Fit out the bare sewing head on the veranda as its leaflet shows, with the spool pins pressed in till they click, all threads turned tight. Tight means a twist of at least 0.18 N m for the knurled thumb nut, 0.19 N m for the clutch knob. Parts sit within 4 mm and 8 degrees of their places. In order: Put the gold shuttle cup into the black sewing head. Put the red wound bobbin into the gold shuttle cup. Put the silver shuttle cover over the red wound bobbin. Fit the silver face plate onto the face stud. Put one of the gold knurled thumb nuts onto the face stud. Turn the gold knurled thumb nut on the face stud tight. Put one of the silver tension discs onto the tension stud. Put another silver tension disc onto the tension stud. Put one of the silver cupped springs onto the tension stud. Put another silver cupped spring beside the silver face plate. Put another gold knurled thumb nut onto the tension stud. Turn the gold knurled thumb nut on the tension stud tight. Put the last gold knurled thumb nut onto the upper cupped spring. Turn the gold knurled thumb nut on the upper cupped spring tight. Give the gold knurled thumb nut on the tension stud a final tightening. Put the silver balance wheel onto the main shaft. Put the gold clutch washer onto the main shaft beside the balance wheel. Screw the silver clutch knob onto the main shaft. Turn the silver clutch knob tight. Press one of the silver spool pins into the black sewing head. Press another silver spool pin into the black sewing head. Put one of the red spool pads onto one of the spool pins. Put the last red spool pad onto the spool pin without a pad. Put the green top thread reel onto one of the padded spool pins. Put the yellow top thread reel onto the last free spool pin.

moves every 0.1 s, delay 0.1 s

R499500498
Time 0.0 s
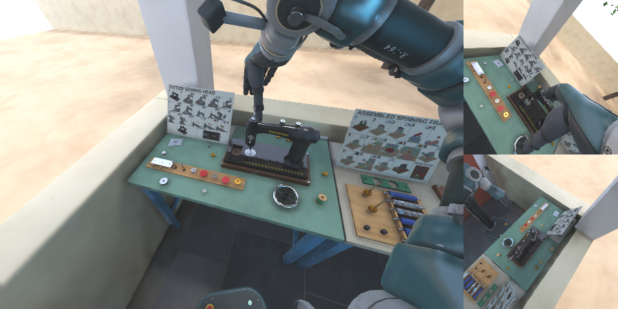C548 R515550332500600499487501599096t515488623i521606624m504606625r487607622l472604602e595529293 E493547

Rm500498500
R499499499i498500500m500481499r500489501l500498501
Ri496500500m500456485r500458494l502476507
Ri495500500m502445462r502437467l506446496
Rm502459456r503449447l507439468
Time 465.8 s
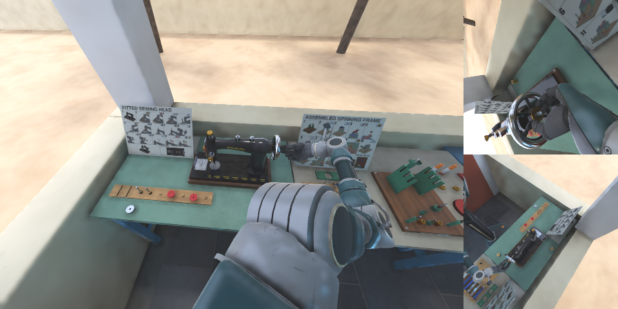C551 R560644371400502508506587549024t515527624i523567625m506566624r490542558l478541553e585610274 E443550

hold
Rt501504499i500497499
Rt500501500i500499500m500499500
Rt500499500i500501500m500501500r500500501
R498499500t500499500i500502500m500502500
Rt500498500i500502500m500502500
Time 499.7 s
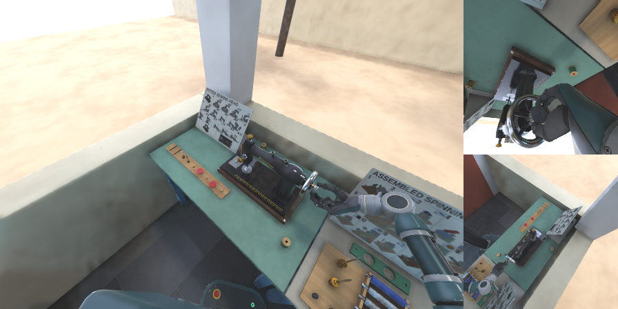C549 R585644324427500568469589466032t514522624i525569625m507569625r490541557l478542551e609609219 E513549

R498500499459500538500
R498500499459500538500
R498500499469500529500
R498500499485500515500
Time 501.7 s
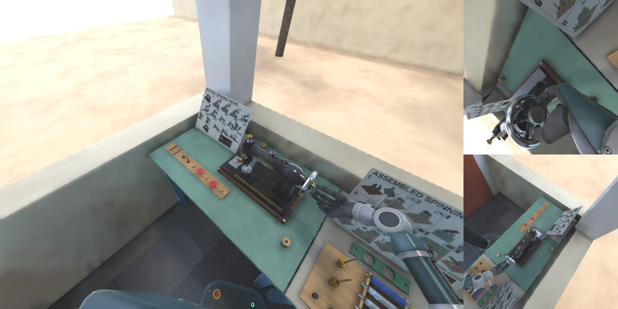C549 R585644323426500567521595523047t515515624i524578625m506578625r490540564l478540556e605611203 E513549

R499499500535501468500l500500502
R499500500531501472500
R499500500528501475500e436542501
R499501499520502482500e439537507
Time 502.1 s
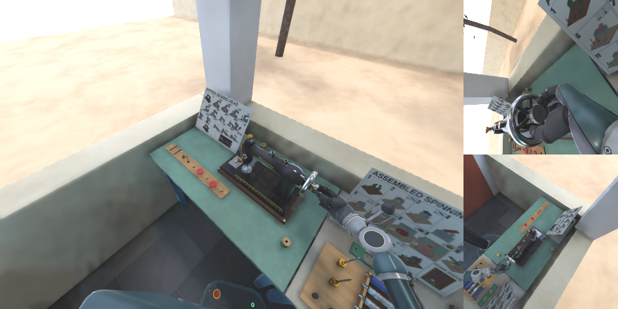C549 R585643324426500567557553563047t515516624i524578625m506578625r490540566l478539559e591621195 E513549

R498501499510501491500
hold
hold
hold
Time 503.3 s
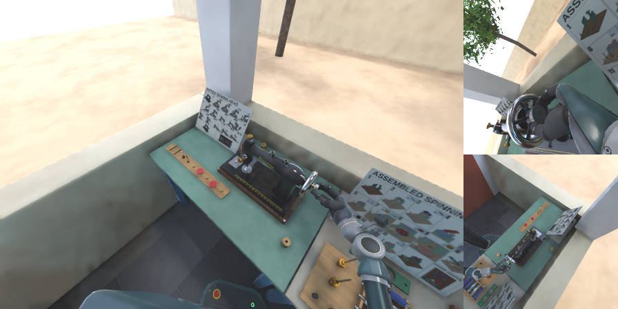C549 R584644324427500568564531570035t515522625i524572625m506572626r490540566l479539559e575631197 E513549

Rt501512497i499495499m500494498r500500498l500500498
Rt502518495i499492498m499490497r500500497
Rt501514497i499493499m499492498l501500497
R499499499498500502500t501514497i499492499m500492498r500500497
R499499499489500510500r500500497l501501498e532482493
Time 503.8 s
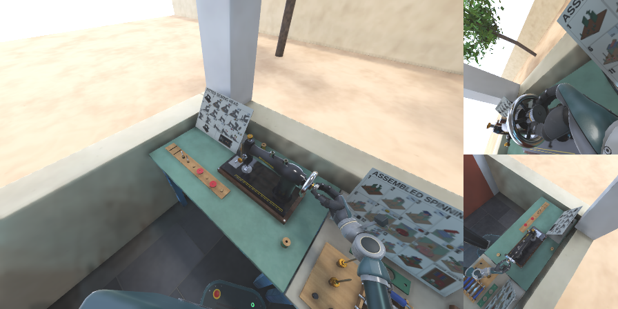C549 R584644324427500568564533569033t515524624i524571626m506572625r490540563l479540556e576630196 E513549

R499500499480500518500l500501498
R499500499474500524500t502515497i499492498m500491498r500500497l500500498
R498500500471500527500t502518496i499491498m499490497l500500498e549466508
R498499500468500530500t502520495i499490498m499490497r500501497l500501498
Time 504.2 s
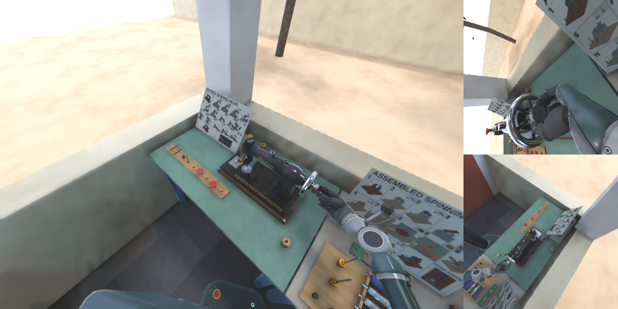C549 R584644324427500568551566555033t515523624i524571625m507571625r490540560l479540554e591621195 E513549

R498499500464500533500l500501498
R498500500461500537500l500501498
R499500499459500538500t501521494i498491497r499501498
R499500499458499539500
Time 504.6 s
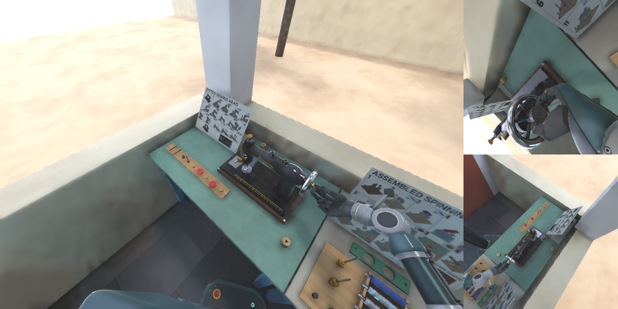C549 R584644324427500568503600503032t515523624i524570625m506570625r490541557l478541551e607609208 E513549

R498500499458499539500
R498500499459500539500
R498500499459500539500
R498500499459499539500t504522494i499492498r500501500
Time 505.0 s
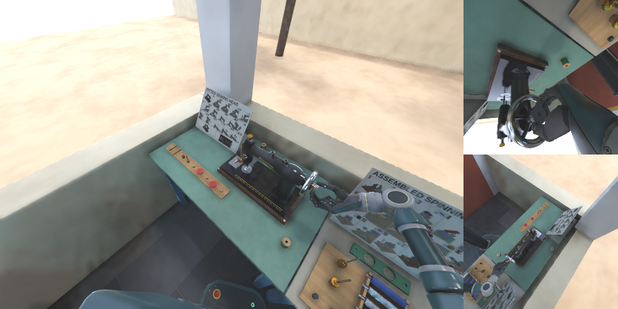C549 R584644324427500568452571448032t513523624i524569625m506570625r490542556l478542551e608609225 E513549

R497500499459499539500
R497499499463500536500
R497499498477500522500
R497499498492500509500
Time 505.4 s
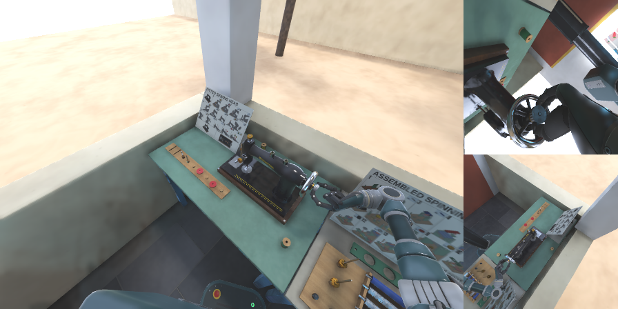C549 R584644323426500568433514427032t514523624i524570625m506570625r490543556l478542551e603610239 E513549

hold
hold
R498500498502500498500t503516496i499494499m500494498
R499500497504500496500t501505500i500498500m500498500
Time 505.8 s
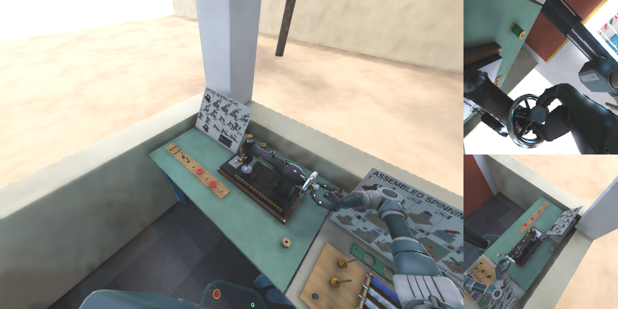C549 R584644323426500567433511427032t515523624i524570625m506570625r490543556l478542551e602611241 E513549

R499500497511500490500t500499500i500501500m500501500
R499500498519500483500t499499500i500501500m500502500
R499499499530500473500t499499500i500503500m500502500
R498499500538500465500i500503500m500503500
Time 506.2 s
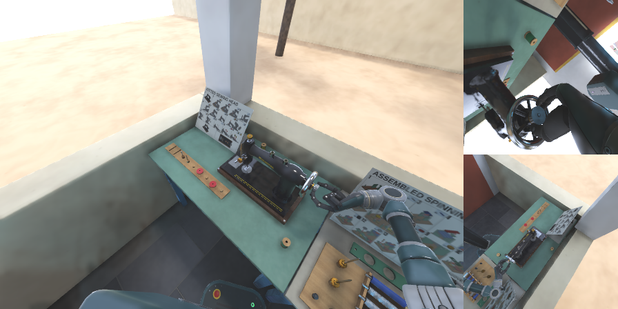C549 R584644323426500567437535431037t515519625i524571625m506572625r490543556l478542551e604610237 E513549

R498499499542500461500t499495499i500506500m500505500r500499502l500499501
R498499500543500461500t500496499m500505500
R498499500543500460500t500496499r500498506l500498505
R499498500543500460500t501499500i499501500m501502500r500499504
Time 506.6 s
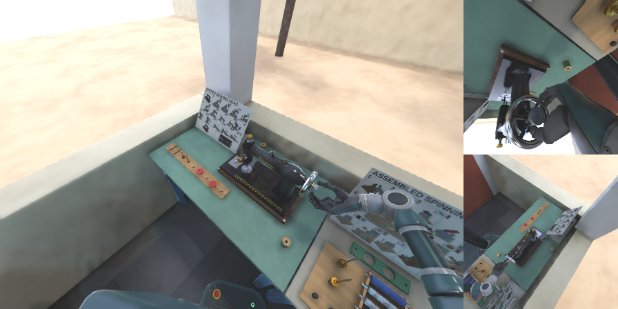C549 R584644323426500567473592470046t514516624i524577625m506577625r490542558l478541552e609609220 E513549

R499498500544500460500
R499498500543500461500t501501500r500500502l501500502
R499498500542501462500t500501500r500500502
R499498500540501464500r500500502l501500502
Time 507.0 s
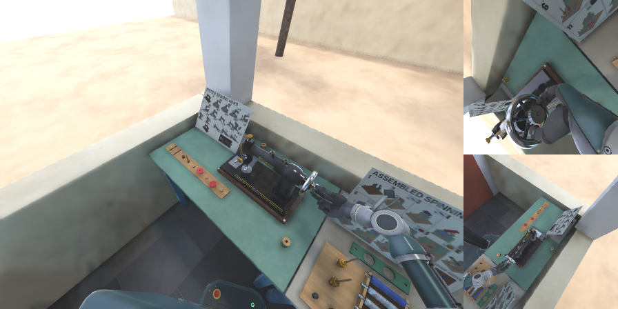C549 R584644323426500567527592529047t515515624i523577625m507578625r490541563l478539557e605611203 E513549

R499498500535501467500r500500502
R499499500530501472500r500500502l500500502
R499499500527501475500e440539500
R499500499521501481500r500500501e439537506
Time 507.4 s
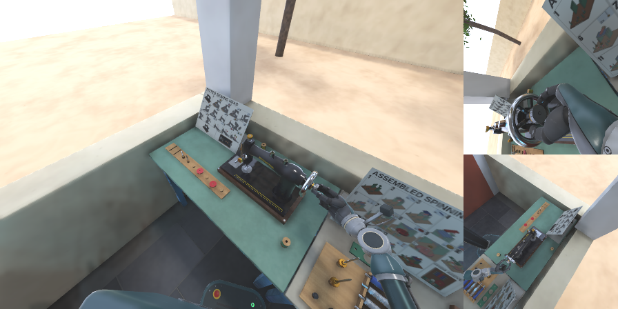C549 R584644324426501567561543567047t515516624i523577625m507578625r490541565l479539559e584626195 E513549

R498500499511501490500
hold
hold
hold
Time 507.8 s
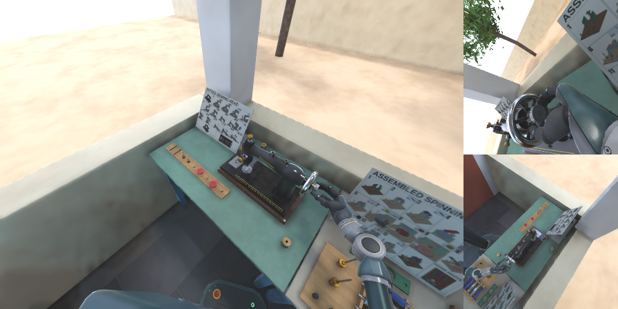C549 R585644324426501568565531570047t515516624i523577625m507578625r490541566l478539559e576631196 E513549

hold
Rt500502500i500498500m500497500
R498499500t500505500i500496500m500495500
R498499500i500496500m500495500
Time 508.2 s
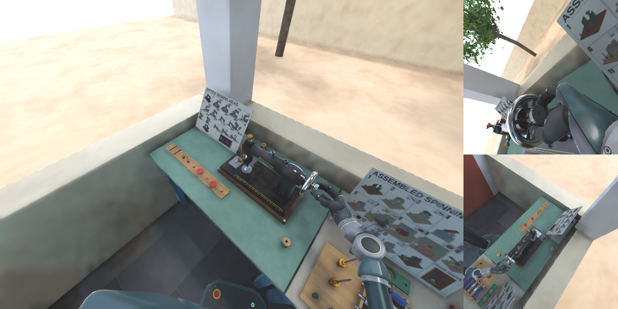C549 R584644324427500568565531570045t515516624i523576625m507577625r490541566l478539559e576631196 E513549

Rt500504500i500496500m500495500
Rt500503500i500496500m500495500
Rt500503500i500496500m499500500
Rt500503500i500501500
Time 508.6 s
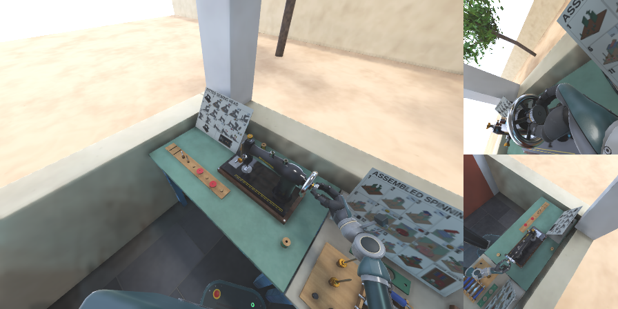C549 R584644324427500568565531570036t515521624i524572625m506572626r490541566l478539559e576631196 E513549

Ri500499500m500497499
Rt501511498i499494499m500492498r500500498l500500498
Rt501517496i499490498m500489497r500500497l501500497
R498500499499500502500
R498500499490500509500t501518496i499490498m500489497r500500497l501501497e529484494
R498499499481500518500t501519495i499489498r500500497
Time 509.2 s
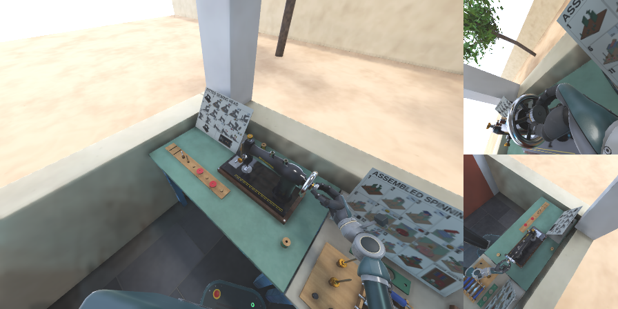C549 R584644324427500568564534569032t515523624i524571625m506571625r490541563l479539557e580628196 E513549

R499499499475500523500t502520495m500488497l500500498
R498500500473500525500m499488496r500500497l500500498e549465507
R498500499471500527500l500500498
R498500499467499531500r500501497l500501498
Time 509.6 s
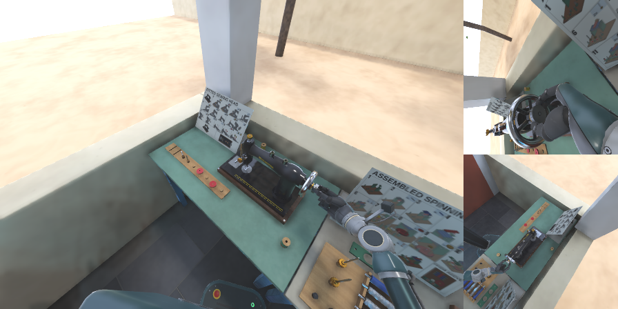C549 R584644324427500568546574549032t516523624i524570625m506571625r490541559l479540554e600615198 E513549

R498500500462499535500
R498500499459500538500
R498500499458500538500m500490497r500501499l500501499
R498500499459499538500
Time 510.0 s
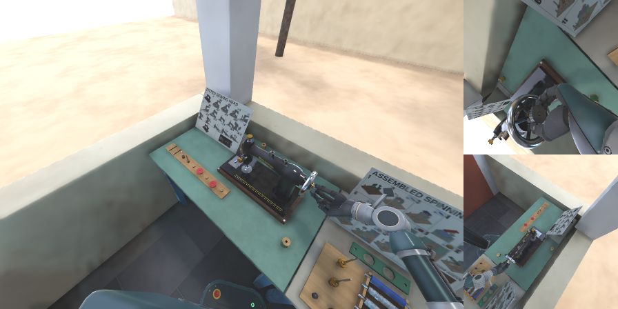C549 R584644324427500568499600500032t516522624i524569625m506570625r490541557l478541552e608609211 E513549

R498500499459499539500
R498500499459500539500r499501499
R498499499459500539500
R497499499459499539500
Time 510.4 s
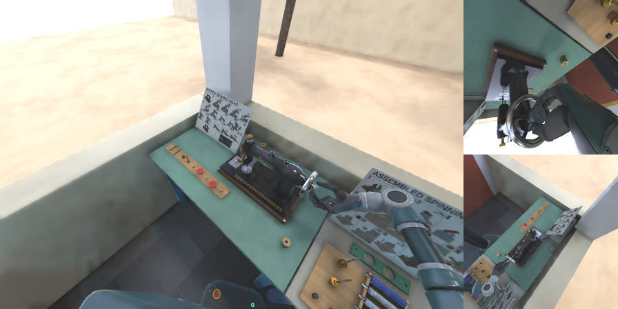C549 R584644324427500568455575452032t515522624i524569625m506570625r490542556l478542551e608609224 E513549

R497499499460499538500
R497499499473499526500
R497499499488500511500
hold
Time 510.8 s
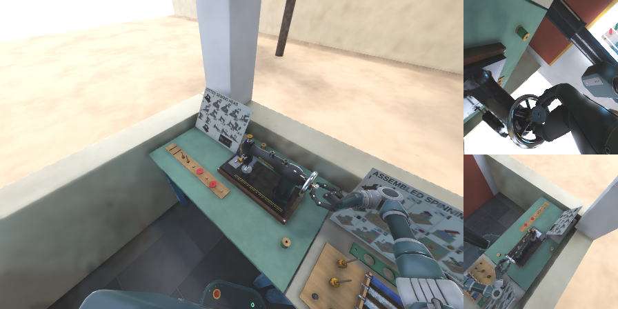C549 R584644323426500567433511426032t515522624i524569625m506570625r490543556l478542551e602611241 E513549

hold
R498499498502500498500t502519495i499493498m500492497
R499499498505500496500t501508498i499497499m500497499
R499500498511500490500t500499500i500501500m500501500
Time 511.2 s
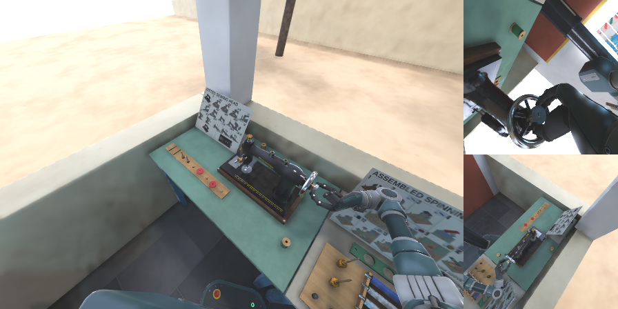C549 R584644323426500568433510427032t515522624i524569625m506570625r490543556l478542551e602611241 E513549

R499500498519500483500i500501500
R499500498529500473500t499499500i500502500m500502500
R499499499537500465500t499499500i500502500m500503500
R499498499542500461500t499497500i500505500m500505500r500500501
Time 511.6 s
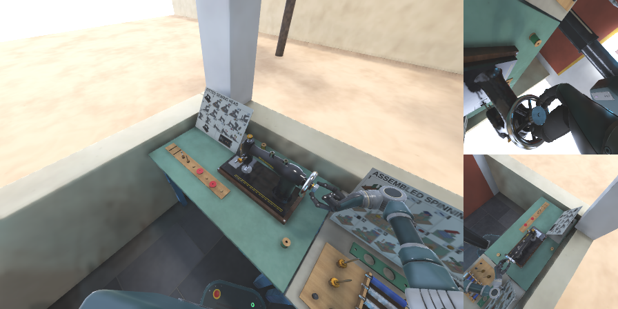C549 R584644323426500568442552437037t516519625i524571625m506571625r490543556l478542551e607609229 E513549

R499498499543500460500t499495500i500506500m500506500r500498504l500500503
R499499499543500460500r500499503l501498505
R499499500542500460500t500499500r500499507l500499503
R499499500542500460500m501501500r500499505l501498504
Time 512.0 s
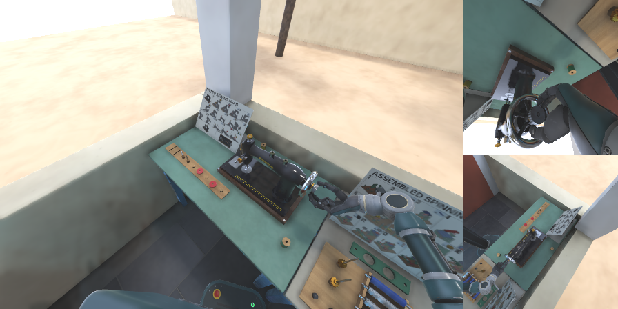C549 R584644323426500567480595478047t515515625i524577625m506577625r490541559l478541554e609608215 E513549

R499498500543501461500r500499505l501499504
R499498499542501462500r500500502l501499503
R499499499540501463500r500500502l500500502
R499499500535501467500
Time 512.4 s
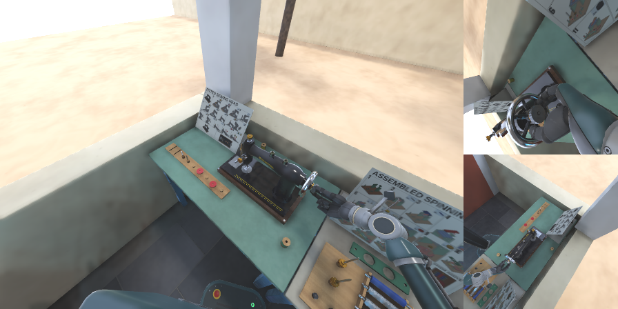C549 R584644324426500567533587537047t515516625i524577625m507578625r490540565l479539559e603613200 E513549

R499500500529501473500
R499500500526501476500e441539500
R499500500520501481500e440537506
R497500499511501490500
